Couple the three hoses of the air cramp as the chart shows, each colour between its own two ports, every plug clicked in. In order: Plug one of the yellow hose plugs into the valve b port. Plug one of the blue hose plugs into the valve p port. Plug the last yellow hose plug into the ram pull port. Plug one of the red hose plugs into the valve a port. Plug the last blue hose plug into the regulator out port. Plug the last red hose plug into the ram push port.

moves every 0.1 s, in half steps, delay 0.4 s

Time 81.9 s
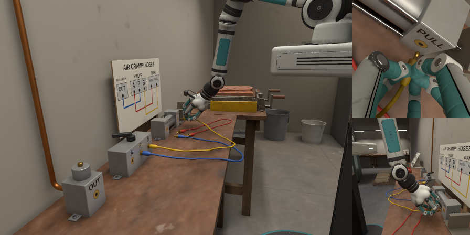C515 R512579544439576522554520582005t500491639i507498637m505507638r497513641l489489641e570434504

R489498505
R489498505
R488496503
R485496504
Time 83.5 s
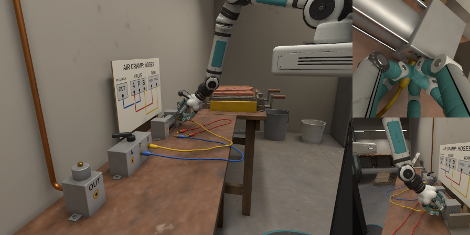C515 R505580546438575521553521582005t500491639i506498637m504507638r496513641l489489642e567438504

R506494497
hold
R506496497
hold
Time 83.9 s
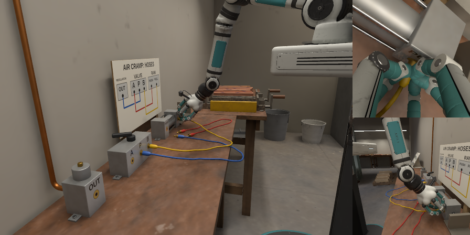C515 R505580546437575521553521582005t500491639i506498637m504507638r496513641l489489642e567437504

R504496498
R496496500
R488496501
R481496504
R477498507
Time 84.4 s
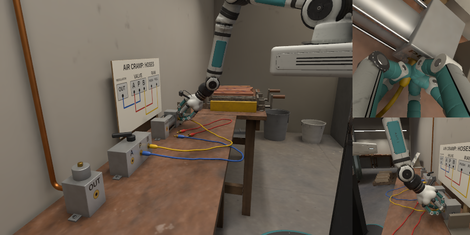C515 R505579546437575521553520583005t500491639i506498637m505507638r497513641l489489642e567437504

R475498509
R473496509
hold
hold
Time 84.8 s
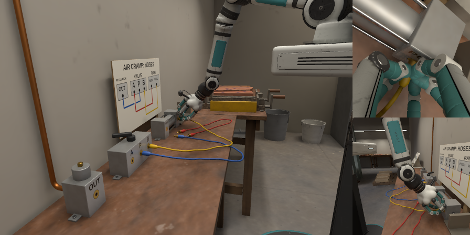C515 R505579546438575521553521582005t500491639i506498637m504507638r496513641l489489642e567437504

R481498506
R487498505
R494498501
R496496500
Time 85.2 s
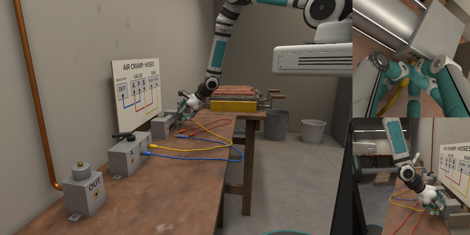C515 R504579546438575521553521582005t500491639i505499637m503508638r496514642l489489642e567438504

R496496500
hold
R496496500
hold
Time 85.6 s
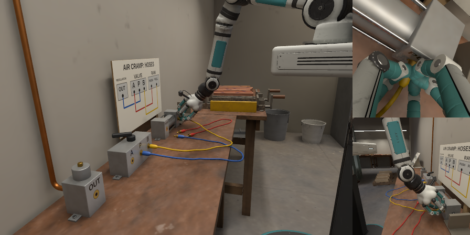C515 R504579546437575521553521582005t500491639i505499637m504508638r496514641l489489642e567438504

Rt500516487r516472472l528519471
R494496501t500508493i488504489m491486487r511479482l520515481
R490496501t500491503i508497503m504503502r498498498l500507497
Rt500478507i524492509m514517508r488512504l483500504
Rt500478507i527491510m515518508r487513505l481499505
R496496502t500484505i533489512r487512505l481498505
R498494502i536487512r492506503l489500503
R500492500i539486511r497501501l496501501
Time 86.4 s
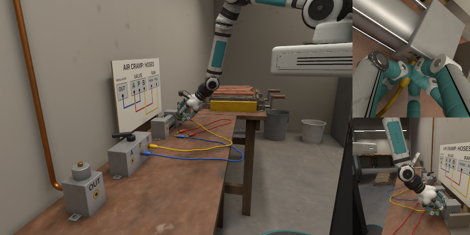C515 R505579546437575521553521582007t500489639i506498637m504508638r495514642l489489641e567438504

R502488498i540486509
R506482499i539486507
R506476499i537487505l501500500
R507474495500494500500i531489504
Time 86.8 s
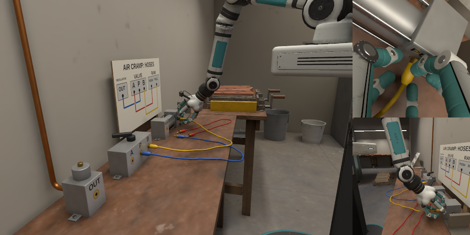C515 R506580546438575521553521582049t500468646i515496641m518525646r481527647l469489647e567437504

R505472491500486500500
R508472481502480500500i522491503
R512474467502474502500i516493502
R519482458500470502500i486505499
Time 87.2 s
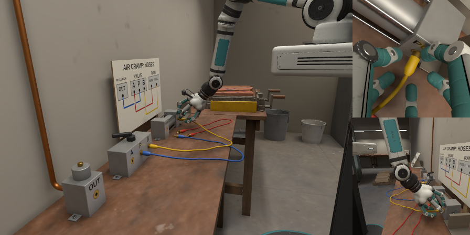C515 R509577544437575521552521583049t500467647i536489646m519526646r481526647l469490647e570434504

R521486456500466502500i476509498
R519490456500464504500i477508497
R515492458500464504500
R515496458498466502500
